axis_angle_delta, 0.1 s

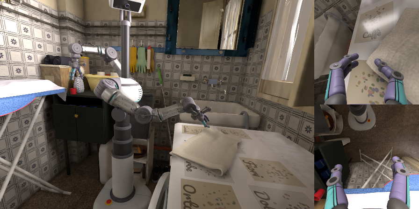R 270 53 244, 0 0 -100, 0 100 0, 83, tips 0 -50 96, 8 49 97, -8 49 97. L -519 112 52, -66 -42 -63, -7 87 -50, 27, tips 0 20 96, 8 -19 97, -8 -19 97. Camera -350 893 316, 13 -96 -23, -99 -15 5

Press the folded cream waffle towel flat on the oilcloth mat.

right position: 0.0 0.0 0.0
left position: 0.1 -0.2 -1.1; rotation: -0.65 0.09 -0.75 0.3; gripper: 2.8; thumb: 0.0 0.0 0.0; index: 0.0 -0.1 0.0; middle: 0.0 0.0 0.0
